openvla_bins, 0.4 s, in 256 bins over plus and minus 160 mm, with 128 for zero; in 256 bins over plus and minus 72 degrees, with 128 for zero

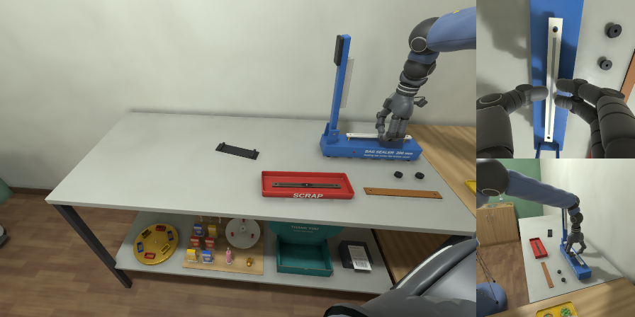R 557 -85 858, 0 76 65, -8 65 -75, 10, tips 0 -23 160, 15 9 161, -15 9 161. Camera 590, -1 -76 -65

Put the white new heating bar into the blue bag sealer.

128 132 132 128 128 128 0 128 128 128 128 128 128 128 128 128
